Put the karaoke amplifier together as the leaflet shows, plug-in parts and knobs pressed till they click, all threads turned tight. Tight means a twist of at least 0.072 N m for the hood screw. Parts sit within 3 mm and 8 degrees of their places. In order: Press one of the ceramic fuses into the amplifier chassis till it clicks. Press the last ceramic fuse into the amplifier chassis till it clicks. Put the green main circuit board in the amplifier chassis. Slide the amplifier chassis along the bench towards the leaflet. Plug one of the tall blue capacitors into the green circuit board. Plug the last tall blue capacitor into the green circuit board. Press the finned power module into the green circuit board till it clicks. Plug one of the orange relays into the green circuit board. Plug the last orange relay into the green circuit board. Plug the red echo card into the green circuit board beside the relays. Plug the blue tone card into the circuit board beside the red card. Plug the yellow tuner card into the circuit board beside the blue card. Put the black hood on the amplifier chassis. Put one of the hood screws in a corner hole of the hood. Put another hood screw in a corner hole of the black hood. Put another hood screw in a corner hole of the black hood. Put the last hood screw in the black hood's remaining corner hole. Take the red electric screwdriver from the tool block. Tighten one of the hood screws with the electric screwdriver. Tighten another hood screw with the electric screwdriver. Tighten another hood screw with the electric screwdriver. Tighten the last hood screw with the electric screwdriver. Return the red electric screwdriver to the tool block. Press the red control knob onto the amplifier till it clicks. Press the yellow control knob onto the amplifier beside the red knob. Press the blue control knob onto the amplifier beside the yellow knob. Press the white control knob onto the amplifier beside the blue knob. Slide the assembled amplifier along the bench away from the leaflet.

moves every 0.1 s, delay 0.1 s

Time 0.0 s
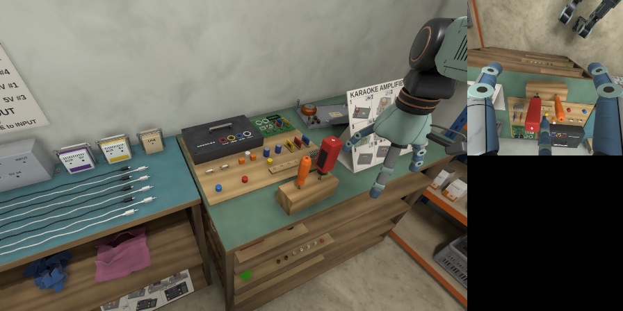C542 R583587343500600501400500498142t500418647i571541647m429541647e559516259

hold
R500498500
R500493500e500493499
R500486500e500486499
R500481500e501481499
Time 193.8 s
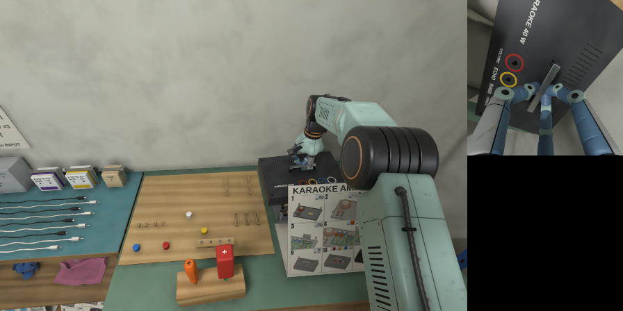C542 R571646405499600509491491599004t500483646i506504646m496504646e563558316

R523502488498500499500
R511500494
hold
hold
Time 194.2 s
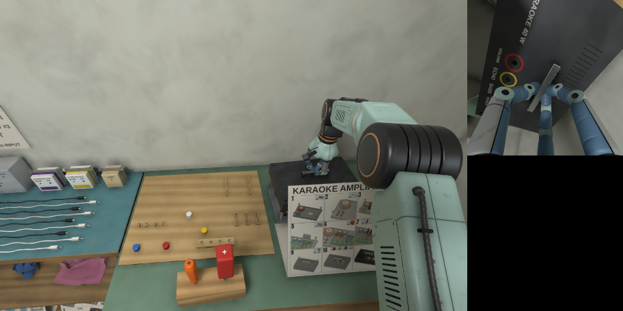C542 R577647402500600507491493599004t500483646i506504646m496504646e566557315

hold
hold
hold
hold
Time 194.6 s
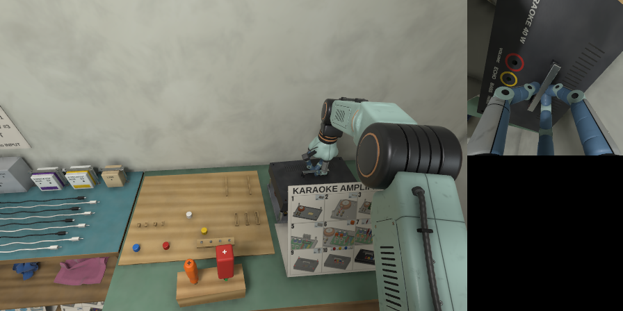C542 R577647402500600507491493599004t500483646i506504646m496504646e566557315

R499497500
hold
hold
hold
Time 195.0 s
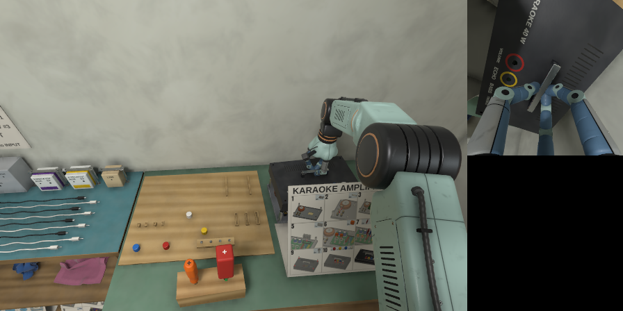C542 R577647402500600507491493599004t500483646i506504646m496504646e566557315

R501502502495501501500
R502505503492503501500
R501505502494503501500
R500499501498501500500
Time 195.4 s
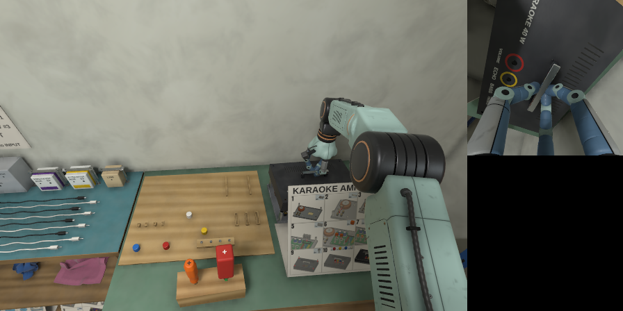C542 R577649402499600500494500600004t500483646i506504646m496504646e567565319

hold
hold
R500504499499499500500
R500511499498499499500
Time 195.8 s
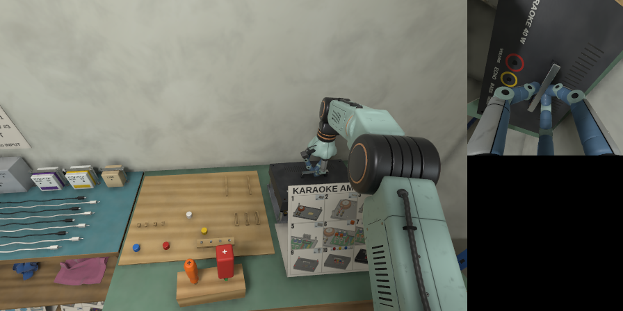C542 R577650403499600499494501600004t500483646i506504646m496504646e567566320

R500517499
R500519500499500500500
R500519500
R500517500
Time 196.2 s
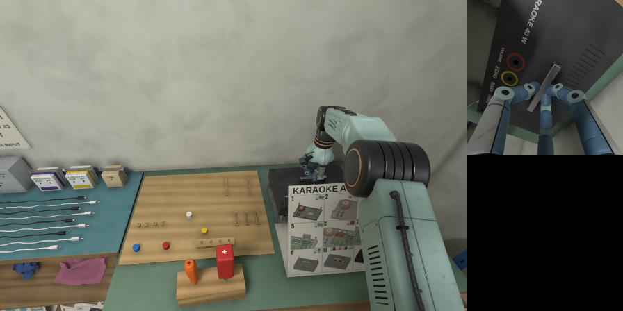C542 R577659403500600497493503600004t500483646i506504646m496504646e567571322

R500508500
hold
hold
R500502499
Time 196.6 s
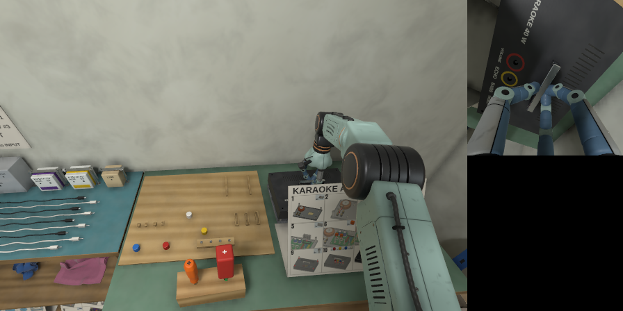C542 R577662403500600497493502600004t500483646i506504646m496504646e567572322

R499507499
R499508500
R500504500
R500503499
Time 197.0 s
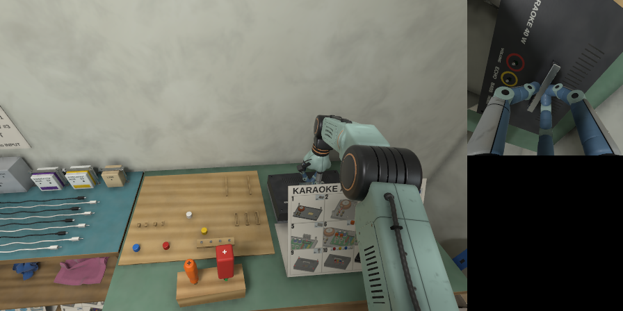C542 R577665403500600498493502600004t500483646i506504646m496504646e567574323

R500503499
R500501500
hold
hold
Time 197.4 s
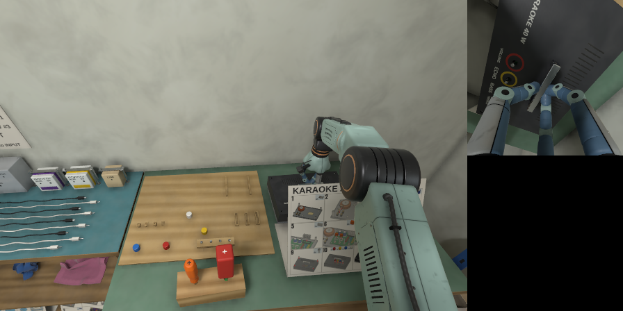C542 R577666403500600497493503600004t500483646i506504646m496504646e567574323

R500498500
R500497500
R500496500500501500500
R501496500
R501498500
hold
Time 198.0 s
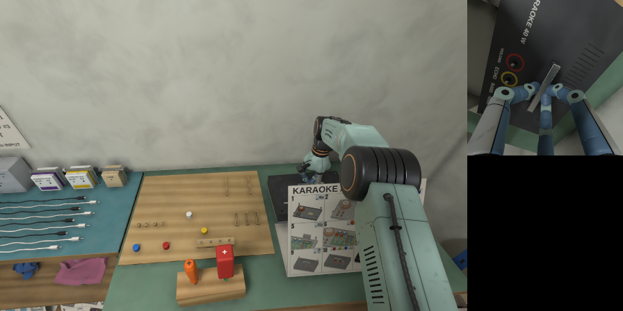C542 R578666403500600498494502600004t500483646i506504646m496504646e567574323

R500500500
hold
R499500499
hold
hold
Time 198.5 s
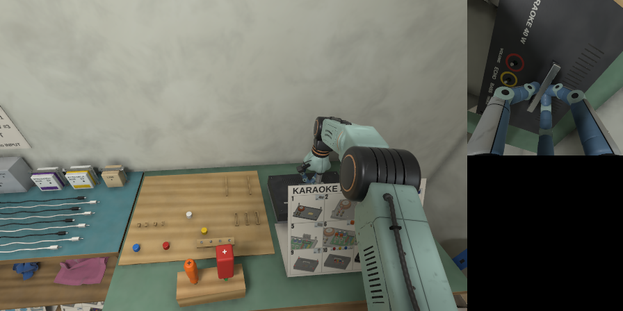C542 R577666403500600498494502600004t500483646i506504646m496504646e567574323

R500502500t500524486i473484477m527483476
Rt500508497i490494494m510493494
Rt500499500i501500500m499500500
Rt500497500i502502500m498502500
R500502499t500496499i504502499m496502499
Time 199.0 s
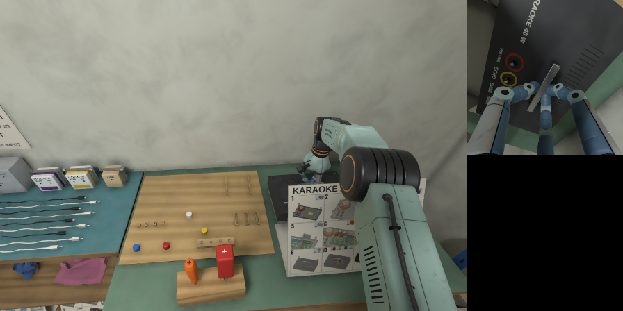C541 R577666403500600498494502600008t500480647i507505646m495505647e567575323

Rt500488499i514507500m484508500
Rt500490500i514507501m482508500
Rt500497500m485507500
Rt500503500m494502500
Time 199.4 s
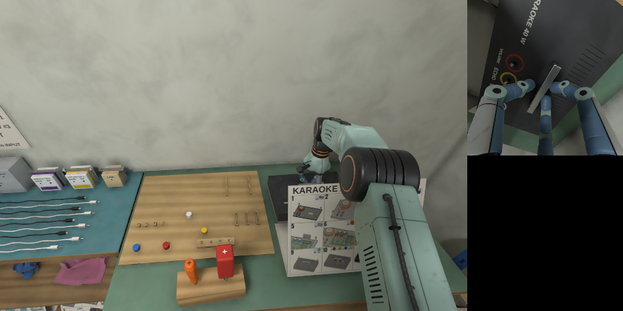C542 R577667403500600497494503600034t500470646i519511646m480512646e567575323

Ri502501500
hold
hold
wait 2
R500490500
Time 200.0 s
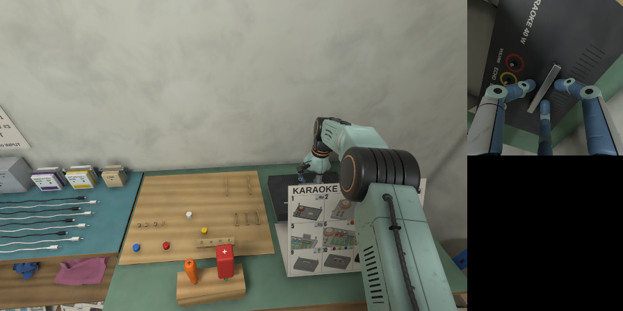C542 R577667403500600497494503600037t500473646i522513647m477513646e567575323

R500481500
R500479500
R500482500
R500489500
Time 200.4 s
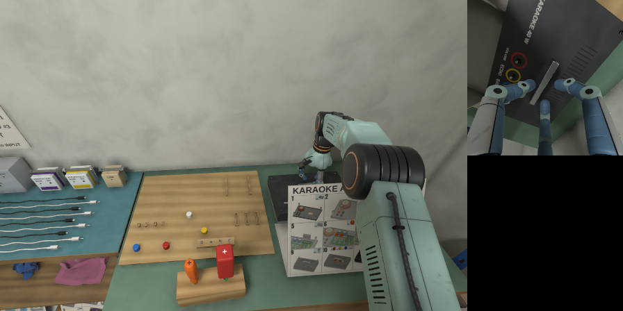C542 R577659403500600498494502600036t500473646i522513647m477513646e567571322

hold
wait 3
Rt500498502i502501501m498501502
Rt500484505i514508504m486508505
Rt500468505i531518504m469518505
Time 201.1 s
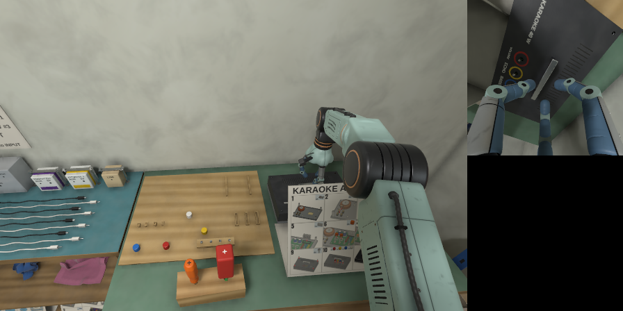C542 R577658403500600497494503600045t500469649i526515648m473515648e567571322

Rt500453500i541524500m459524500
Rt500464496i535520495m465520495
Rt500476495i521512495
hold
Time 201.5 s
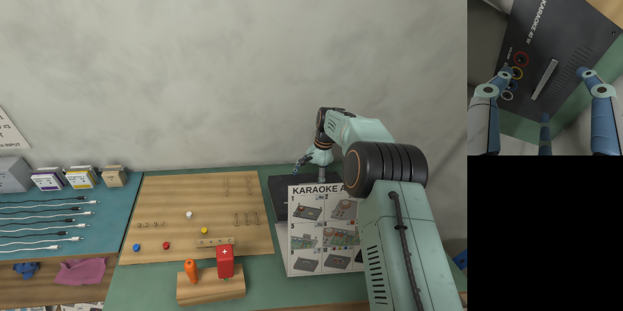C542 R577658403500600497494503600135t500424649i565538649m434538649e567571322

Rt500495498
Rt500499499
R497500500t500513500i490494500m510494500
R493500499
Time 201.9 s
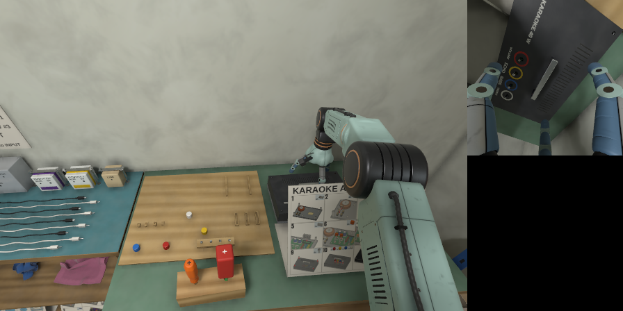C542 R577658403500600497494503600142t500418647i570541647m429541647e566570322

R487500499t500512500i491495500m510494500
R482500499t500507499i492495499m509495499
R476501497t500505500i491495500m510495500
R470502496t500504500i491495500m510494500
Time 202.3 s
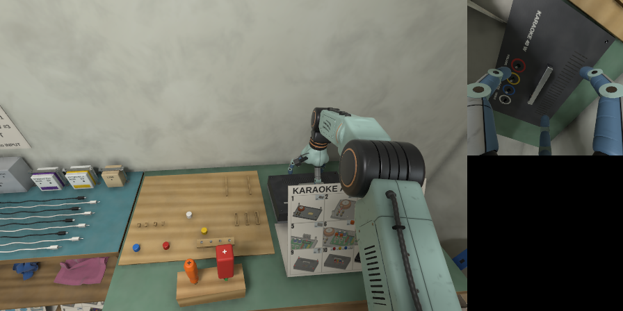C542 R569658402500600497494503600112t500435647i555532647m445531647e562568321

R466502495t500505500i490494500m511494500
R463502494501500500500t500507500i491495500m510494500
R463503493t500508500i491495500m510494500
R462503492t500509500i490494498m510494496
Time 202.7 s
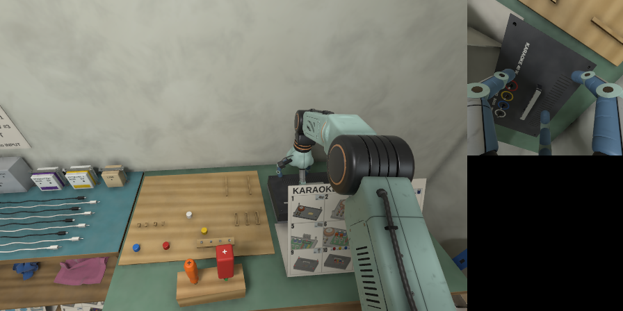C542 R556659400500600498494502600092t500441647i546526647m456525647e555564320

R462503491t500509500i490494495m510494492
R463503490t500508500i490494491m512493487
R463503489t500509499i489494488m510494490
R463503487500499500500t500511493i490494491m510495494
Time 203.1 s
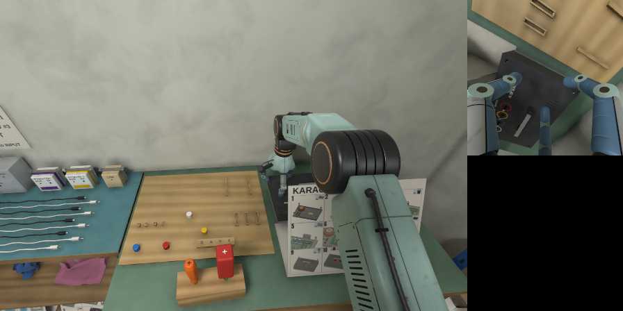C542 R539660396500600498494502600064t500452647i532519640m471517636e547561318

R464503486t500512490i491495495m509495498
R465503485t500512488i492495498m510494499
R465504484t500511492i490494499m505497500
R465505483t500509496i495497500m505497500
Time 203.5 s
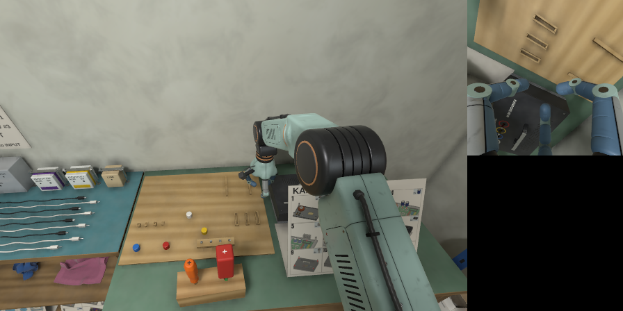C542 R523662389500600499494501600036t500467635i521512633m481511633e539558315

R465504482t500506499i495497500
R467504481t500505500
R468505480501499500500t500504500
R468505479t500507500
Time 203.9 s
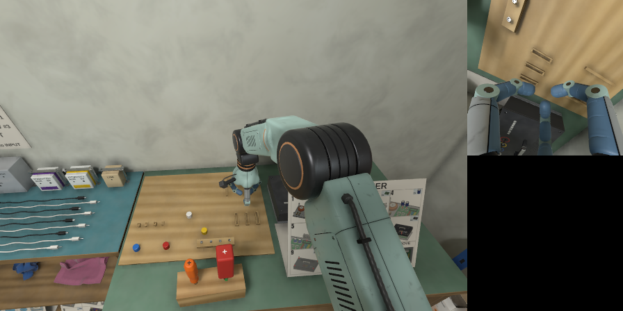C542 R508664381500600499494501600024t500476633i516509633m485509633e531555311

R468505478
R470505477t500502498i497498498m503498498
R470506476t500502500i500500499m500500499
R470507476t500501500i501501500m499500500
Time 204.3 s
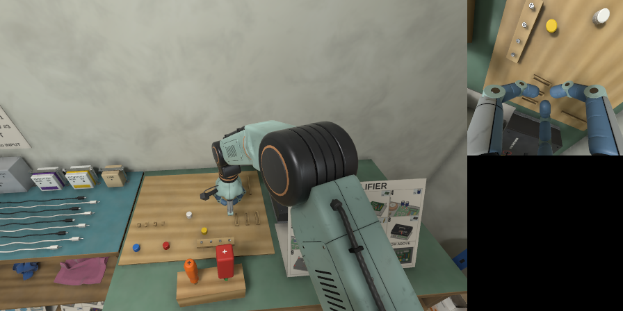C542 R495666371501600499493501600018t500481632i514508632m486508632e524553307

R471508474
R473508474
R475508475
R477509476501499501500
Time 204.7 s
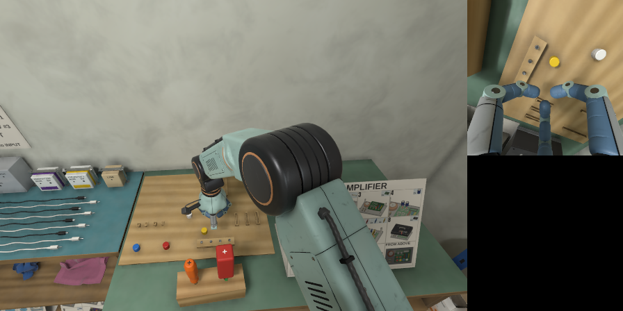C542 R482670360500600499493501600019t500482633i515509632m485508632e518552303

R480510479
R485510483500500500500
R490510488
R494510493
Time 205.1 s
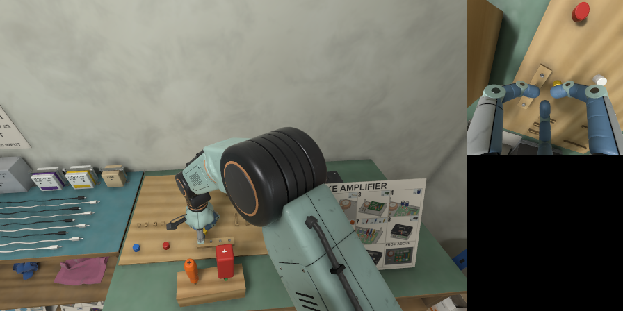C542 R474674351500600500492500600019t500482633i515509632m485508632e513552301

R497507497
R499503499
hold
hold
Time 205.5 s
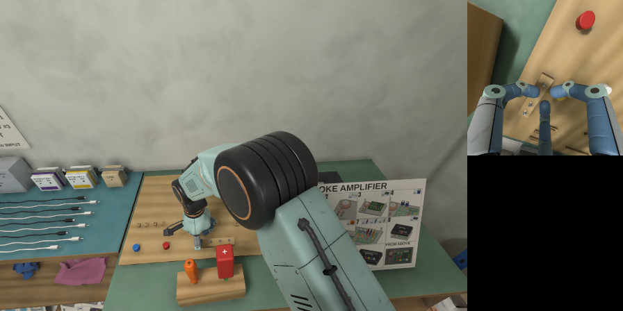C542 R473676350500600500492500600019t500482633i515509632m485508632e512553301

hold
R500510500
R501519499
R501519499
R500513500
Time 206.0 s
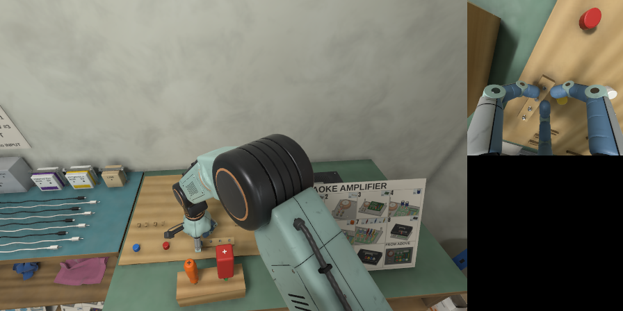C542 R473682349500600500492500600019t500482633i515509632m485508632e511557303

R500507500
hold
hold
Rt500505500i496498500m504498500
hold
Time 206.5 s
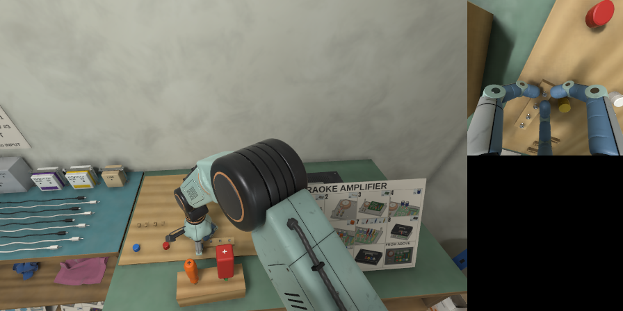C542 R473684350500600500492500600018t500483633i515509633m485508633e511558303

Rt500505500i496497500m504498500
Rt500505500i496497500m504498500
Rt500505500i496497500m504498500
Rt500505500i496498500m504498500
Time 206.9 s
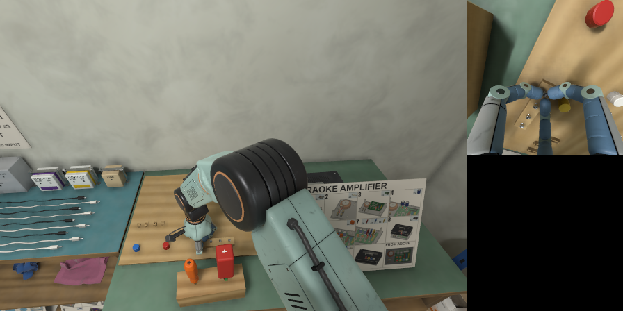C542 R473684350500600500492500600007t500489633i510506633m490506633e511558303

Rt500505500i495498500m504498500
Rt500504500i495498500m502499500
Rt500501499i499499499m502499499
R500501500t500504496i496497496m505496495
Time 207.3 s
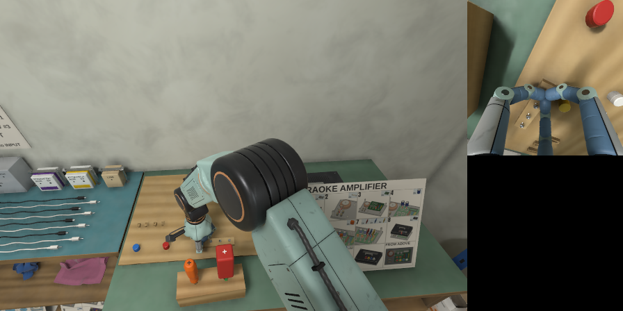C541 R473684350500600500492500600001t500493634i507504634m492505634e511558303

Rt500506494i493495493m509495492
Rt500504497i496497496m506496495
Rt500504497
Rt500505497i495497496m506496495
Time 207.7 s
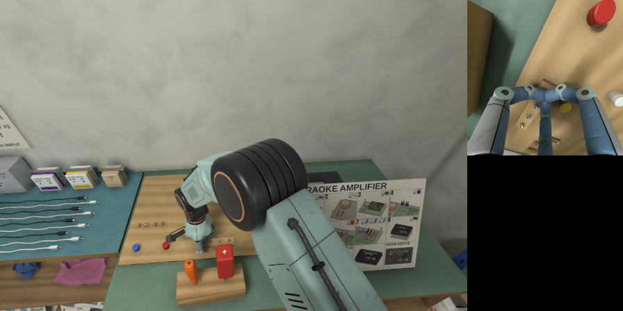C542 R474684350500600500492500600000t500493632i506504632m492505633e511558303

Rt500505496i494496495m507495494
Rt500506496m508495494
Rt500507495i493495494m509494493
Rt500505497i495496496m507496495
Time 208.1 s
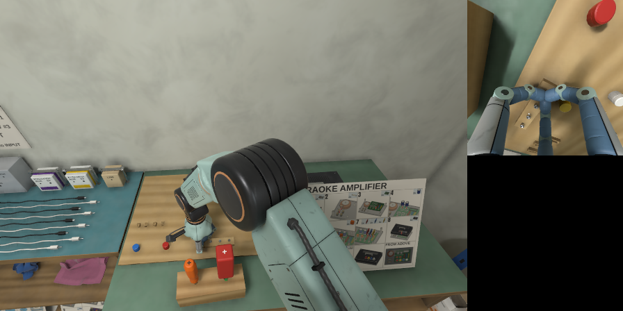C542 R474684350500600500492500600000t500493632i506504632m493505633e511558303

Rt500502499i498499499m502498499
Rt500499500i501501500m499501500
Rt500496500i503502500m497502500
Rt500490500i508504500m493504500
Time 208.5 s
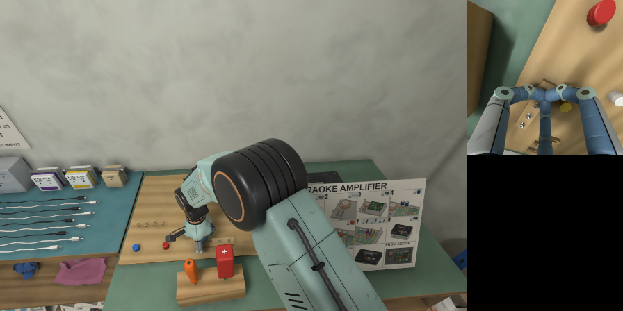C542 R473684350500600500492500600001t500492633i507505632m492505633e511558303

hold
Ri506503501
hold
Rm499500500
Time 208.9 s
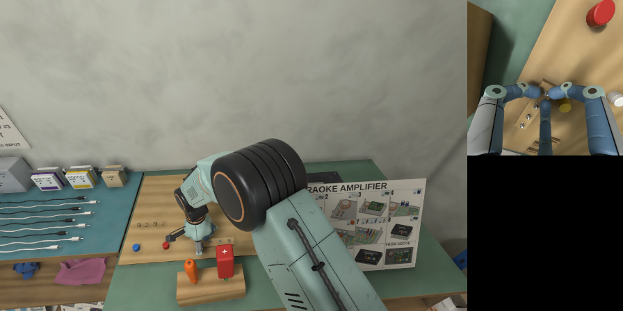C542 R473684350500600500492500600018t500483633i514508632m486509633e511558303

hold
hold
R500491500
R500483500
R500482500
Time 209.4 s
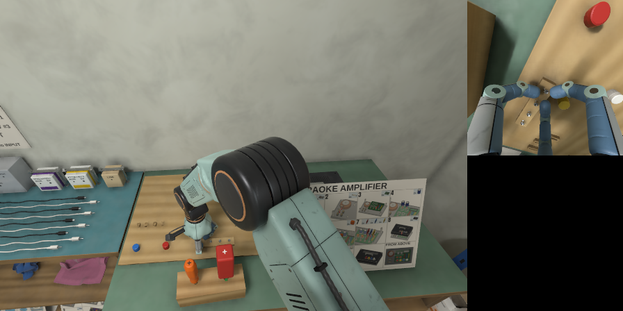C542 R473681350500600500492500600018t500483633i515509633m485509633e511555302

R500484500
R500491500
R500497500
hold
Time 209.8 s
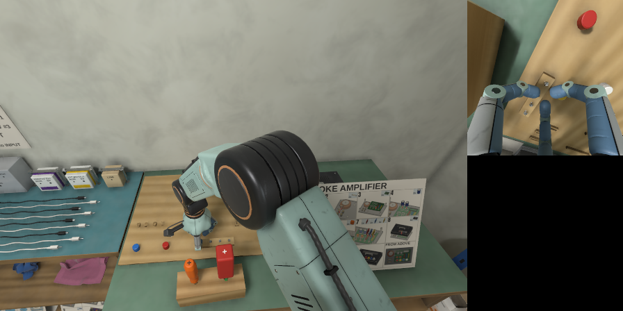C542 R473676350500600500492500600018t500483633i515509633m485509633e512553301

hold
R499510501
R498520502
R498520502
R499514500
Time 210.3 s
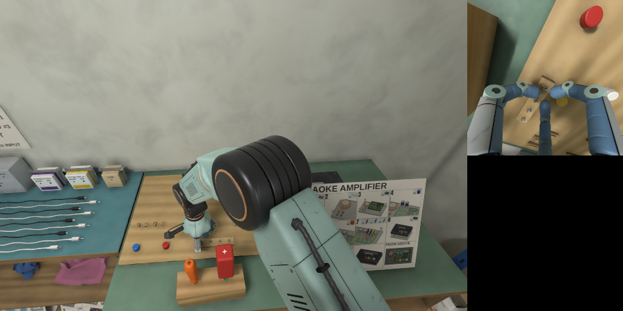C542 R473682350500600500492500600018t500483633i515509633m485509633e511557303

R500507499
hold
hold
Rt500505500i496497500m505497500
hold
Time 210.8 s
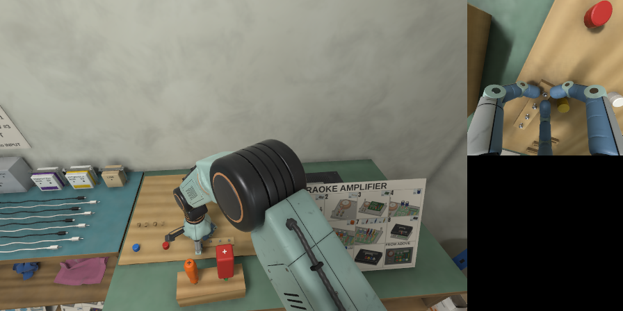C542 R473684350500600500492500600018t500483633i515509633m485509633e510558303

Rt500505500i496497500
Rt500505500i495498500m505497500
Rt500504500i495498500m505497500
Rt500505500i495498500m505497500
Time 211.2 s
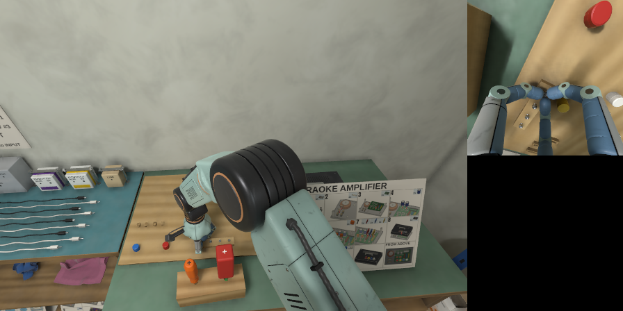C542 R473684350500600500492500600005t500490633i509505633m491505633e510558303

Rt500500499i495497500m501499499
Rt500502498i498499498m504497497
Rt500504496i496497495m507495494
Rt500507495i493496493m510494492
